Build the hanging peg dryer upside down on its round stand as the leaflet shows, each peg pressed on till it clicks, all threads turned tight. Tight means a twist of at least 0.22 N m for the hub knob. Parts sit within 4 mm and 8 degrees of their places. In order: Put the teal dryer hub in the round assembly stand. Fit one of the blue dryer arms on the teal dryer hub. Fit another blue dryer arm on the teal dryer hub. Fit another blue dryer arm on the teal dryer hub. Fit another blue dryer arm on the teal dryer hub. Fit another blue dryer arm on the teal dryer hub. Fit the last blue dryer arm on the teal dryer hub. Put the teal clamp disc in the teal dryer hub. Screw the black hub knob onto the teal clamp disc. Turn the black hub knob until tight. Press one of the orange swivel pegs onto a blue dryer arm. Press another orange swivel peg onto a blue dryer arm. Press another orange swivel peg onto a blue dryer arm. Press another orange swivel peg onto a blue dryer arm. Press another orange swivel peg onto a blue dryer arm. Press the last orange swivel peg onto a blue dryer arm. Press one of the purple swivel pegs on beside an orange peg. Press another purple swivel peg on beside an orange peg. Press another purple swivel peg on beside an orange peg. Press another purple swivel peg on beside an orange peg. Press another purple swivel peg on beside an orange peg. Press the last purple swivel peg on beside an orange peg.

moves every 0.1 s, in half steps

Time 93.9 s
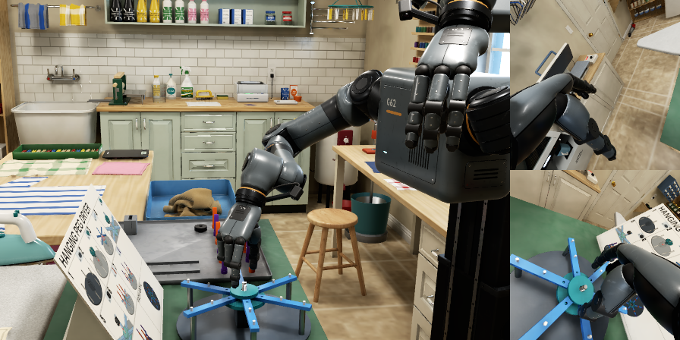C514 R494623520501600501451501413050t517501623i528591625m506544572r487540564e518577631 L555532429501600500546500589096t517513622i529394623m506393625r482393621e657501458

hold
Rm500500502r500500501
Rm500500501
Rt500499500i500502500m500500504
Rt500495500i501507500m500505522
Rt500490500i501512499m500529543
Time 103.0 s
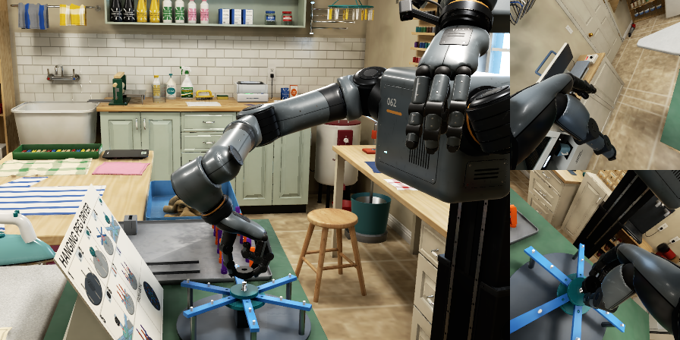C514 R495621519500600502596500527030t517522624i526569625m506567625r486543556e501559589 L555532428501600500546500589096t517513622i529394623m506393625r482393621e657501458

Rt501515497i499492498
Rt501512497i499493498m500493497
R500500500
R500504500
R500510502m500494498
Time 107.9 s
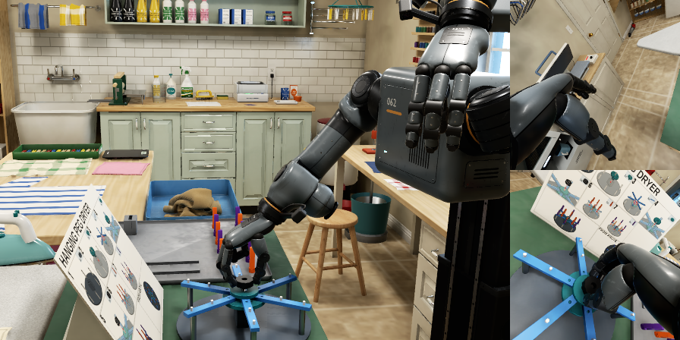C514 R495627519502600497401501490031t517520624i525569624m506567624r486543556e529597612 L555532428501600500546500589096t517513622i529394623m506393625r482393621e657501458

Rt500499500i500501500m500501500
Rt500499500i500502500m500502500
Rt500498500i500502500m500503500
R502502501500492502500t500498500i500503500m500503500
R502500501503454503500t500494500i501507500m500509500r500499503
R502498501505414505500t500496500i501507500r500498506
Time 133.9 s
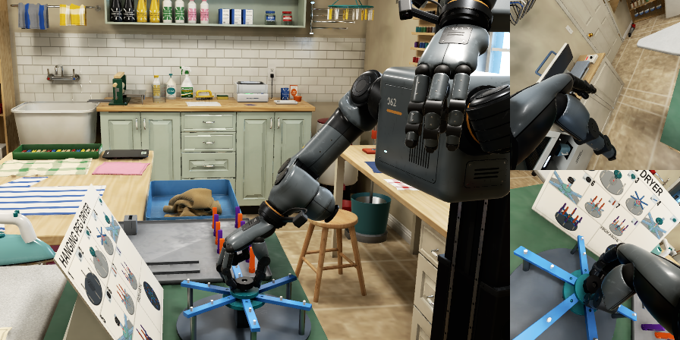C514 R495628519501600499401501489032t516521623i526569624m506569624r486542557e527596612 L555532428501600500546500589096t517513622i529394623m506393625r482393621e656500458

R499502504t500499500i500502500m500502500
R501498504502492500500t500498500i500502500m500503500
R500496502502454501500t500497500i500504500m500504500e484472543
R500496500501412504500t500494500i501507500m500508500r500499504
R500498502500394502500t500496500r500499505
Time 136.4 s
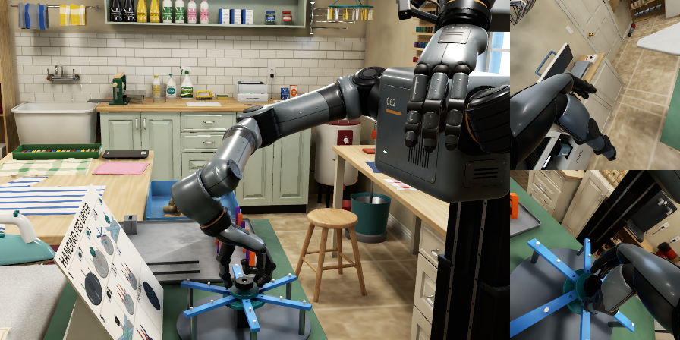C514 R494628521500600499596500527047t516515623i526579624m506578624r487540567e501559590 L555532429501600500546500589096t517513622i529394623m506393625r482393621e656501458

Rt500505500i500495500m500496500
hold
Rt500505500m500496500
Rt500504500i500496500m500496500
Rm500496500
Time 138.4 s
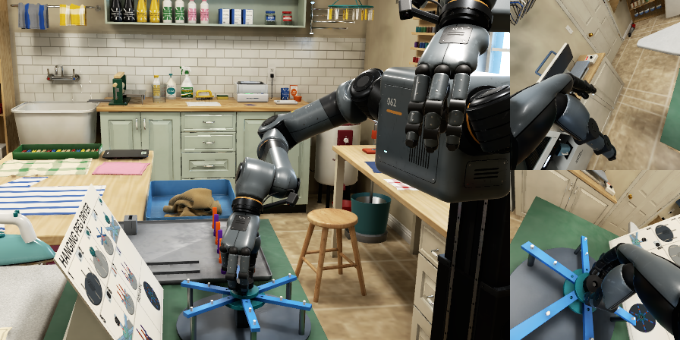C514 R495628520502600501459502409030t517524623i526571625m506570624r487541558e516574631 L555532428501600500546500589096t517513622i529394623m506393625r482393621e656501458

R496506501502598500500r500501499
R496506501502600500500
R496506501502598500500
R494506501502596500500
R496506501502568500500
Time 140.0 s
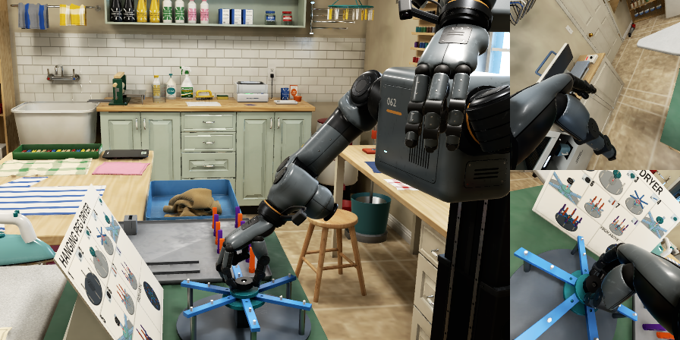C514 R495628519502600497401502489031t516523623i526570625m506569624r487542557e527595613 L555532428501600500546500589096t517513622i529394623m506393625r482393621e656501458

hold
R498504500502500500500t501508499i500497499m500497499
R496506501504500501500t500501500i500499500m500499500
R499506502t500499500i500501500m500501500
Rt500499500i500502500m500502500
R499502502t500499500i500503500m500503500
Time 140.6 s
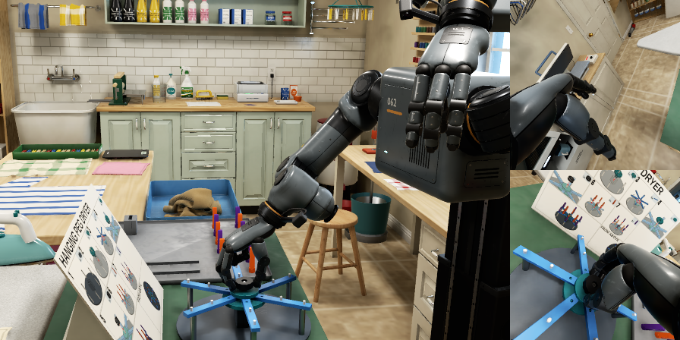C514 R495629519502600499401502489034t516520624i526571625m506570624r487542557e526595612 L555532428501600500546500589096t517513622i529394623m506393625r482393621e657501458

R499498502500492500500t500498500i500503500m500503500
R500496502503454503500t500494500i501507500m500507500r500499503
R502496500503414505500t501494500r500499505e474450574
R502498501501394504500t501497500m500505500r500499507
R500500502499390502500i500501500r500499506
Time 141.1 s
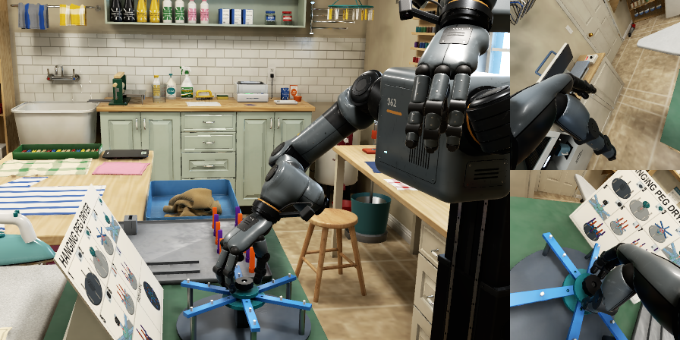C514 R495629520499600502421501439048t517514624i526578625m506578624r487541561e522586625 L555532428501600500546500589096t517513622i529394623m506393625r482393621e656501458

R500498500498390500500t500501500r500499505e462410554
R500498500500392498500
R500498498498400499500
R498498499498408499500
R498498500498412500500
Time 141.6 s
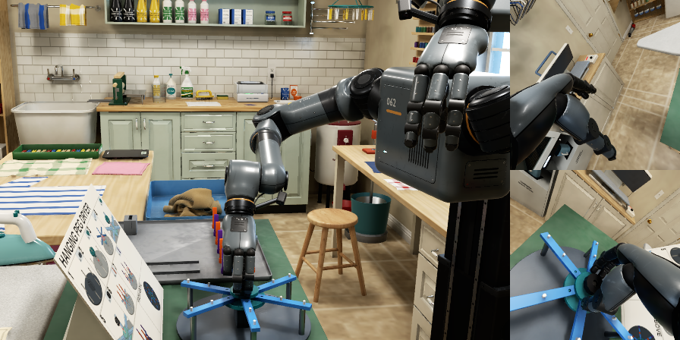C514 R495629520498600501505501400047t517515624i526578625m506578624r487540566e510563630 L555532428501600500546500589096t517513622i529394623m506393625r482393621e656501458

R498496500500414498500
R500496498500410498500
R501496496498402499500
R501498498500394498500
R501498498500390500500
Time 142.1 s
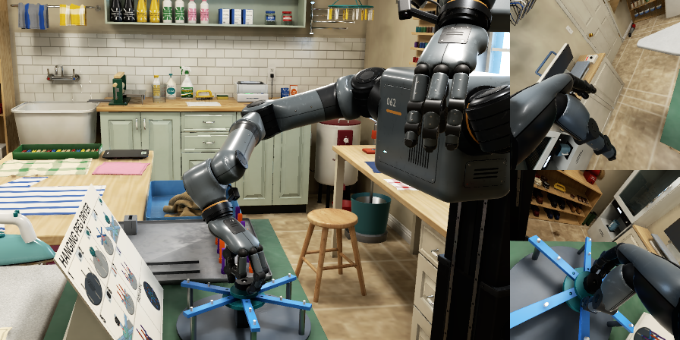C514 R494629521499600499580500440047t517515624i526578625m506578624r487540566e503560613 L555532429501600500546500589096t517513622i529394623m506393625r482393621e656501458

R501496498500388500500
R501498498502390500500e491494395
R504498499502398500500
R502498500502436500500
R502498500502476500500
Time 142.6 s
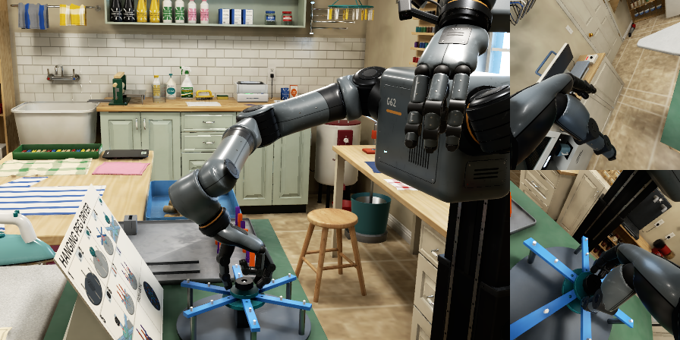C514 R494628520501600498597499525047t517515624i526578625m506578624r487540566e501559590 L555532428501600500546500589096t517513622i529394623m506393625r482393621e657501458

R500500502
hold
hold
hold
Rt500505500i500495500m500496500
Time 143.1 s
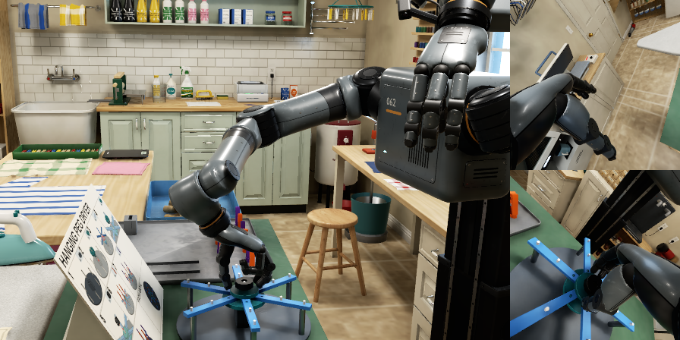C514 R494628520501600499596499527047t517515624i526578625m506578624r487540566e501559590 L555532429501600500546500589096t517513622i529394623m506393625r482393621e656501458

hold
R500500500498502500500t500505500i500495500m500496500
Rt500504500i500495500m500496500
Rt500504500i500495500m500496500
Rt500504500i500498500m500496500
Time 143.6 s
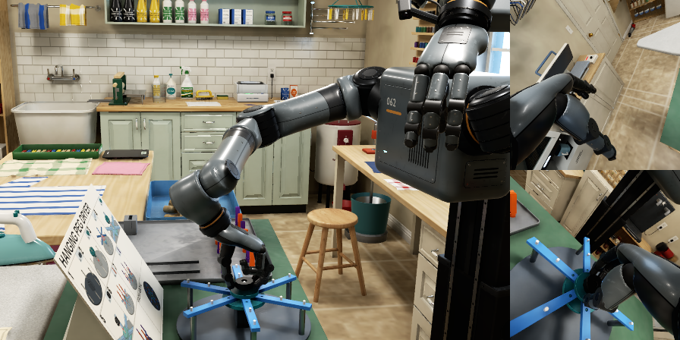C514 R494628520501600498596500526034t517522624i526572625m506572624r487540566e501559590 L555532429501600500546500589096t517513622i529394623m506393625r482393621e656501458

R500500500502524500500t500504500i500501500m500496500
R500500502502562500500t500501500i500499500m500501500
R499500504500586500500t501510498i499493499m500496499r500501499
R499500504500596500500t502519495i499489498m500492497r500500497
R499500504500598500500t503526492i499486496m500488496
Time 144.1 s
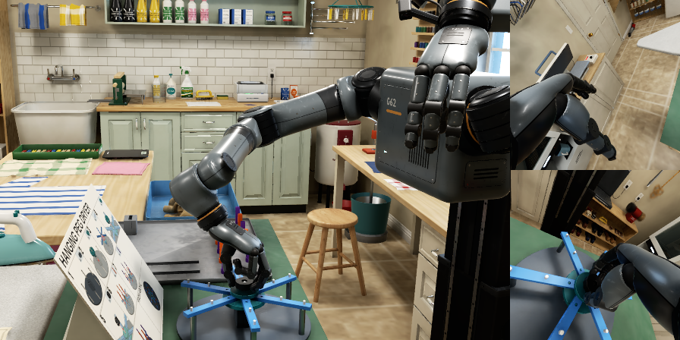C514 R494629520499600499595500470031t516524623i526571625m506571624r487540565e502562604 L555532428501600500546499589096t517513622i529394623m506393625r482393621e657501458

R500502502500598500500r500500497
R500502502500600500500t504525492i499485496m500487496r500500497
R500504502500598500500r500500497
R498504500500598500500r500500497
R498504500500598500500
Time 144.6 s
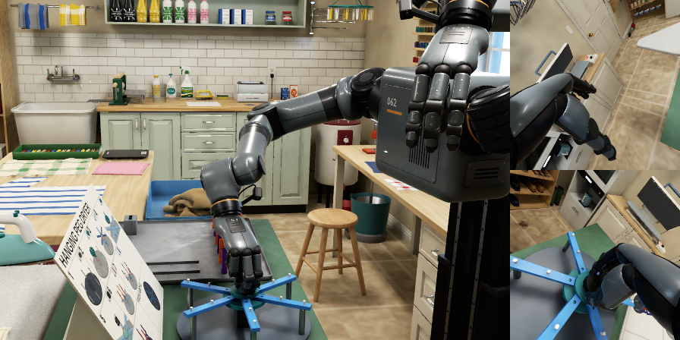C514 R495629520499600501533502406029t516525623i526571624m506570624r487540560e508562626 L555532428501600500546500589096t517513622i529394623m506393625r482393621e656501458

R498504500500598500500r500501497
R498504500500598500500
R498506500498596500500
R498506500498596500500r500501499
R498506500500598500500
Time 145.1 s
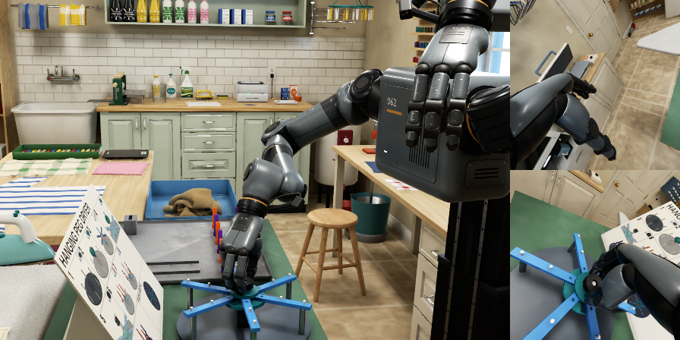C514 R495629520500600501446501416029t517525623i526571624m506569624r487541557e518578630 L555532429501600500546500589096t517513622i529394623m506393625r482393621e656501458

R496506501502598500500
R496506499502600500500
R496506501500598500500
R496506501500576500500
R496506501502538500500
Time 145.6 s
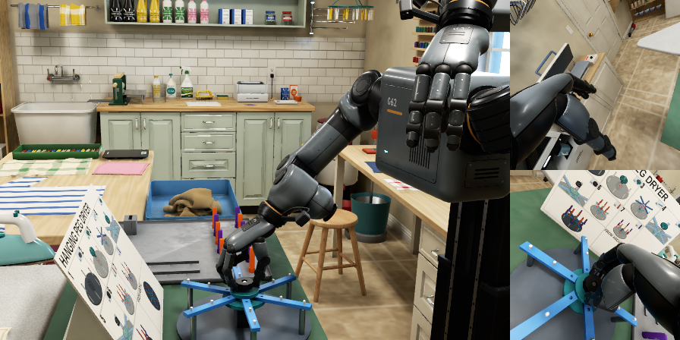C514 R495628519501600499401501485029t516523623i526570624m506569624r487542557e527595614 L555532428501600500546500589096t517513622i529394623m506393625r482393621e656501458

hold
hold
R498500500500500500500
hold
R498502500
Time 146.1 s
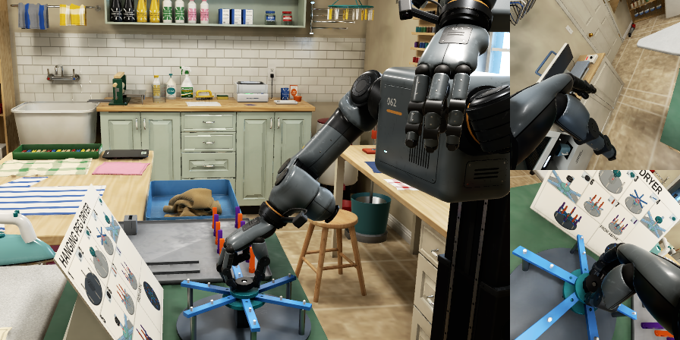C514 R495628519501600499401501490029t516523623i526570624m506569624r487542557e527596612 L555532428501600500546500589096t517513622i529394623m506393625r482393621e656501458

hold
R500500500
hold
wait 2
Rt503525493i499487497m500490497r500501499
R498504500t501512498i499494499m500495499
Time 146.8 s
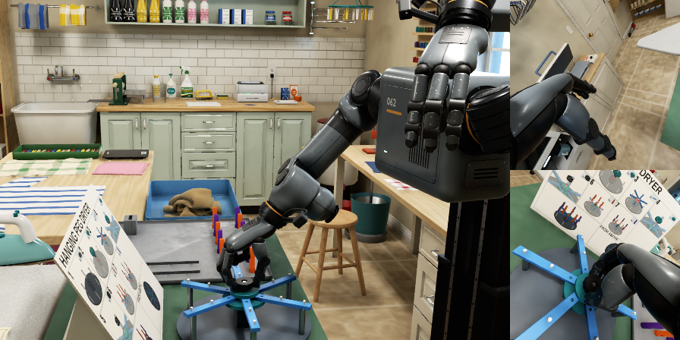C514 R495628519501600499401501490029t516524623i526570624m506569624r487542557e527596612 L555532428501600500546500589096t517513622i529394623m506393625r482393621e656501458

R497506503t500499500i500500499m500499500r500499500
R497506503502500500500i500501500m500501500r500499501
Rt500499500i500502500m500502500
R498502500t500499500i500503501m500503500
R498498500500492500500t500498500i500504500m500504500
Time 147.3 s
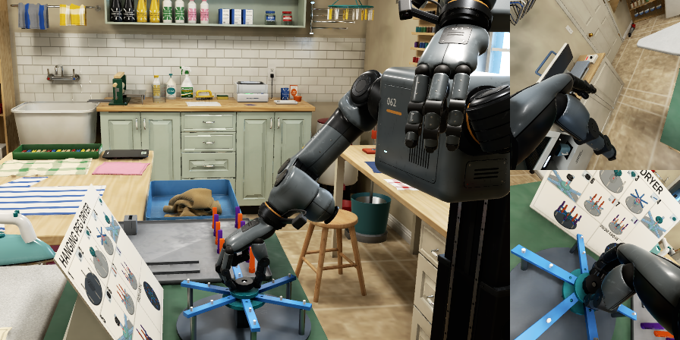C514 R495629520501600500401501490035t516520624i526571624m506571624r487542557e527596612 L555532428501600500546500589096t517513622i529394623m506393625r482393621e656501458

R500498500500454502500t501493499i501510500m500507500r500499504
R500498500501412504500r500499505e475450578
R500498502500394502500t501496500i500504500m500504500r500498506
R500496502498390500500t500500501i500499500r500499505
R500496500498390500500r500500504e460410555
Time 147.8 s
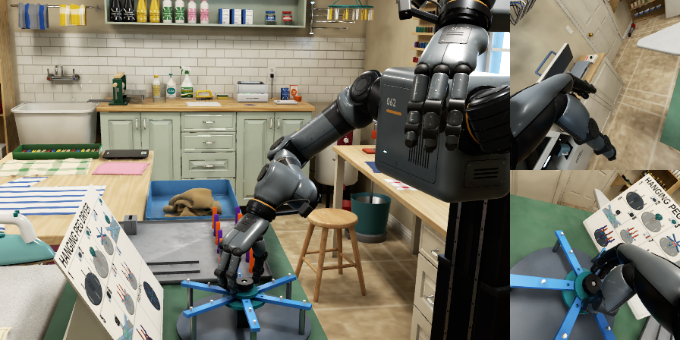C514 R495629520499600502435501424049t517514623i527579624m506578624r487540564e521583628 L555532429501600500546500589096t517513622i529394623m506393625r482393621e656501458

R500498498498392500500t500501500m500501500
R500498498498398499500r500500502
R498498499498404499500r500500501
R496496501500410498500
R498496500500408498500
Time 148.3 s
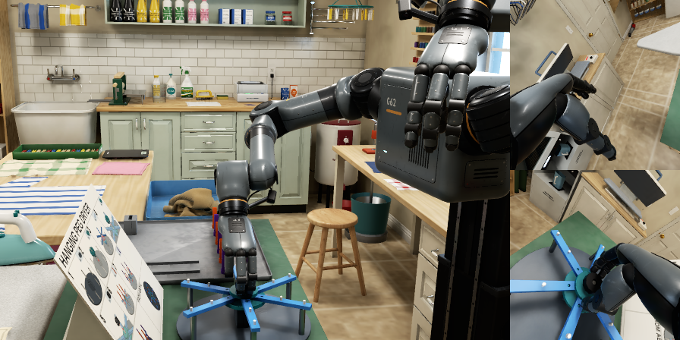C514 R494629521498600501522501403047t517515624i526578624m506578624r487540567e508561628 L555532428501600500546500589096t517513622i529394623m506393625r482393621e657500458

R501496498498406499500
R501496496498398499500
R501496498500392498500
R501496498500388500500
R501498498500388500500
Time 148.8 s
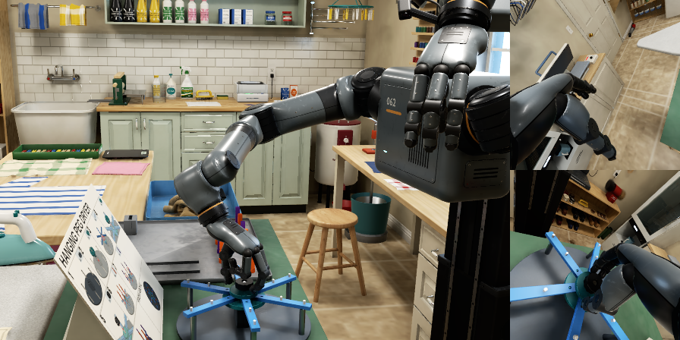C514 R494629521499600499593500463047t517515624i526578624m506579624r487540567e502561606 L555532429501600500546500589096t517513622i529394623m506393625r482393621e657500458

R503500497502390500500
R504498499502402500500e498488412
R502498500502446501500
R500498500500482502500
hold
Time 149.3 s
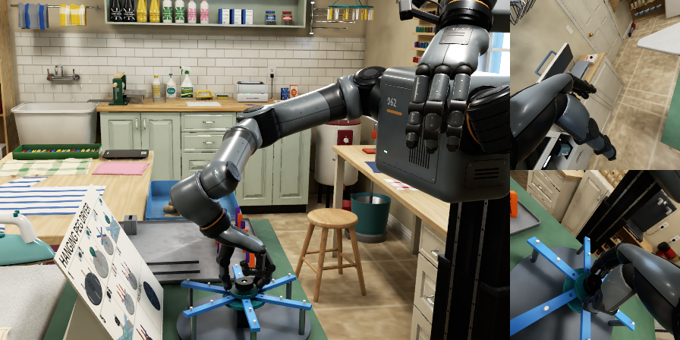C514 R494629520500600499596500527047t517515624i526578624m506579624r487540567e501559590 L555532428501600500546500589096t517513622i529394623m506393625r482393621e657500458

hold
hold
Rt500501500
Rt500505500i500496500m500496500
hold
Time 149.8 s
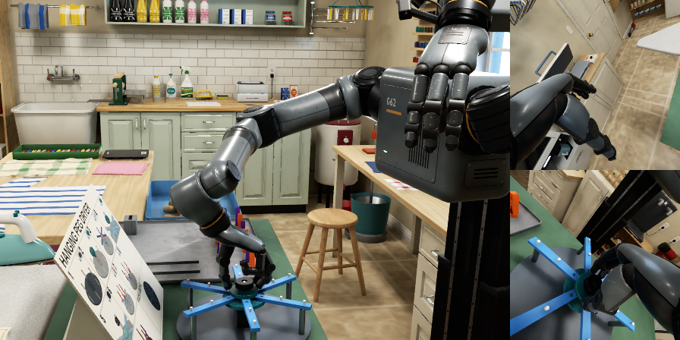C514 R494629520500600499596500527046t517516624i526577624m506578624r487540567e501559590 L555532428501600500546500589096t517513622i529394623m506393625r482393621e656500458

Rt500505500i500496500m500496500
R500500502500502500500t500504500i500496500m500496500
R500500500t500504500i500496500m500496500
R500500500500502500500t500504500i500496500m500496500
R500500500500530500500t500504500i500501500m500501500
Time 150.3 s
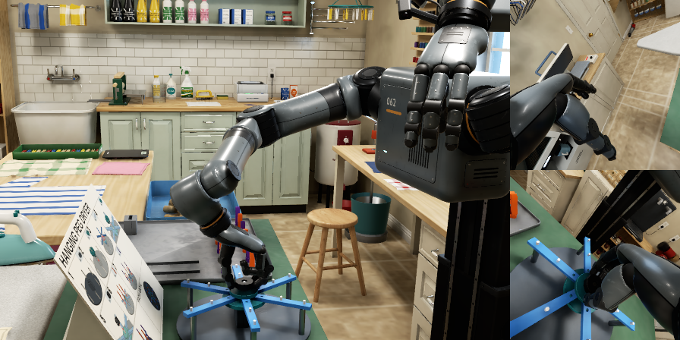C514 R494629520500600499596500526033t517522624i526572625m506572624r487540567e501559590 L555532429501600500546500589096t517513622i529394623m506393625r482393621e656500458

R500500500500570500500t500501500i500500501m500500501
R501500504500592498500t501510498i500495499m500495499r500500499
R499500506500596498500t502519495i499489498m500490497r500500497
R501502504500598498500t503525492i499487496m500487495
R500502502500598500500m500488496r500500497
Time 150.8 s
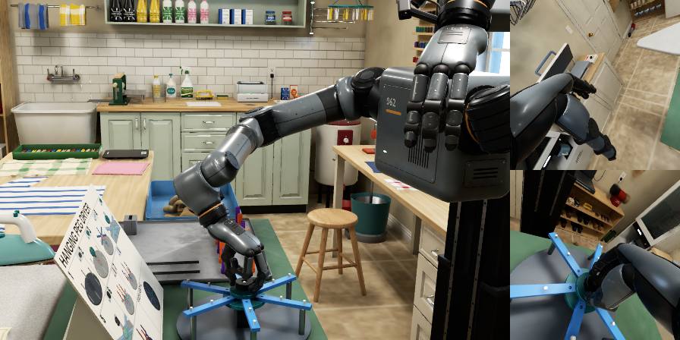C514 R494629521499600500586500449030t516525623i526571625m506572624r487540564e503563610 L555532429501600500546500589096t517513622i529394623m506393625r482393621e657500458

R500504502502598500500t503525492i499486497m500487496r500500497
R500504500502598500500r500500497
R500506500500598500500r500500497
R500506500500598500500r500500497
R500504500500596500500
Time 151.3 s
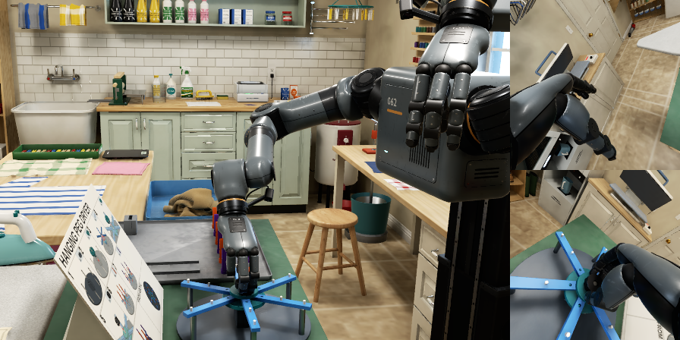C514 R495629521500600502512502401029t515526623i526571625m506571624r487540560e510564629 L555532429501600500546500589096t517513622i529394623m506393625r482393621e656500458

R498504500500598500500r500501498
R498506500500596500500
R498506500500598500500
R496506499502598500500r500501499
R496506499502596500500
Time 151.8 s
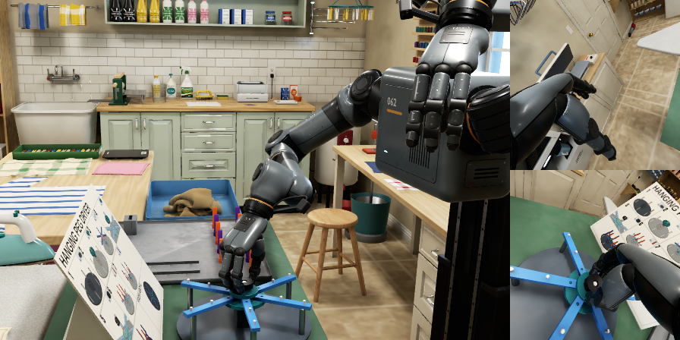C514 R496629520502600500429502430029t515525623i526570625m506571624r487541558e521583627 L555532429501600500546500589096t517513622i529394623m506393625r482393621e656500458

R496506501502596500500
R496504501502594500500
R496504501502568500500
R499504502502530501500
hold
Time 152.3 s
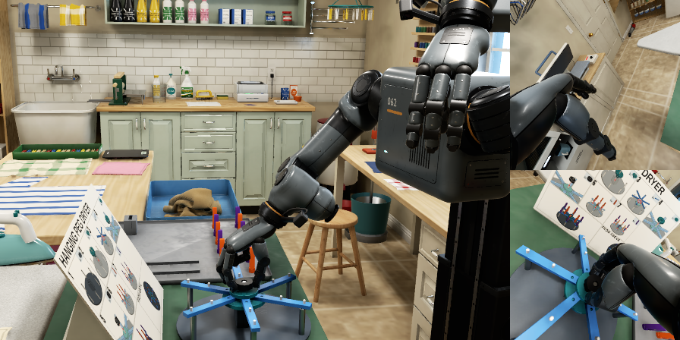C514 R496629519502600499401502489029t515525623i526570625m506571624r487542557e527596612 L555532428501600500546500589096t517513622i529394623m506393625r482393621e657500458

R497504503502502500500
hold
hold
R498500500500500500500
hold
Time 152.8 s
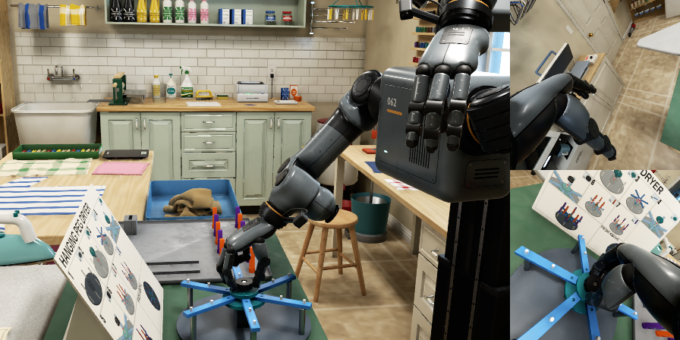C514 R496628519502600498401502489029t515525623i526570625m506571624r487542557e527596612 L555532428501600500546500589096t517513622i529394623m506393625r482393621e656500458

hold
hold
hold
R500500500500500500500
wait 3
R499502502t503515496i499492498m500492498
R499504502502500500500t500503500i500499500m500499500
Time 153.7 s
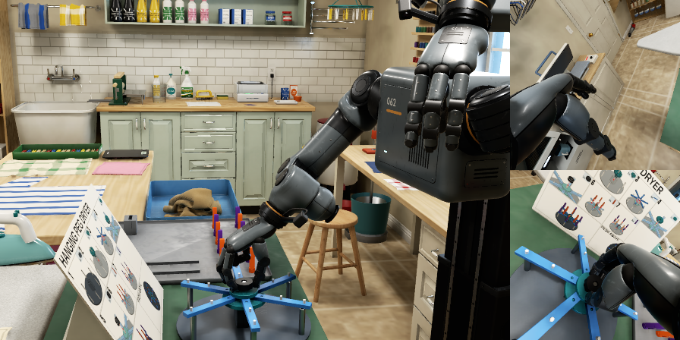C514 R496629519502600498401502489029t515525623i526570625m506571624r487542557e527596612 L555532428501600500546500589096t517513622i529394623m506393625r482393621e656500458

R499504502t500499500i500501500m500501500
R499504502t500499500i500502500m500502500
R497502505t500499500i500502500m500502500
R497500505500492500500t500499500i500503500m500503500
R499498502502454501500t500493500i501508500m500507500r500499503
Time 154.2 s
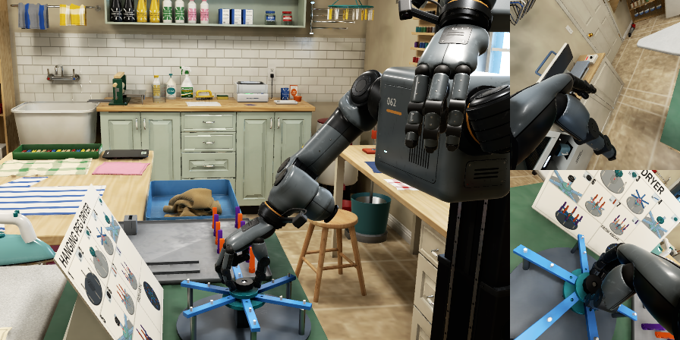C514 R495629520502600499401502487036t515521624i526572625m506573624r487542557e527595613 L555532428501600500546500589096t517513622i529394623m506393625r482393621e656500458

R500498502503412503500t501492500i501509500m500506500r500499505e475450576
R500498502499394504500t502494500m500503500r500499505
R500498502499390502500t501498500i500501500r500499506e466420574
R500498500498390500500t501501500
R500496498498390499500i500498500r500500503
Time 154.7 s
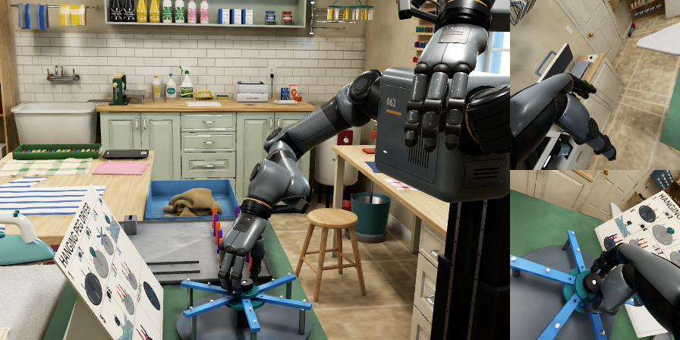C514 R495629521499600502451501413049t516514624i527580625m506579624r487540565e518577631 L555532429501600500546500589096t517513622i529394623m506393625r482393621e656501458

R499496496498396499500r500500502
R497496497498406499500
R498498499498408500500
R498496500498410500500
R500496498500406498500
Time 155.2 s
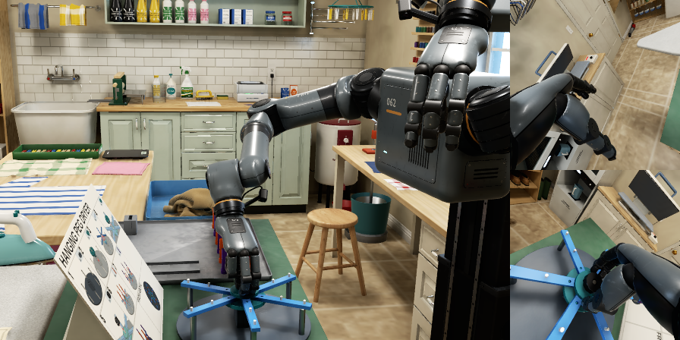C514 R494629521498600501539501408047t517515624i526579625m506579624r487540567e506560625 L555532428501600500546500589096t517513622i529394623m506393625r482393621e656501458

R501496498500400498500
R501496496500392498500
R501498496500390498500
R503498497500390500500
R504498499500390502500e490488398
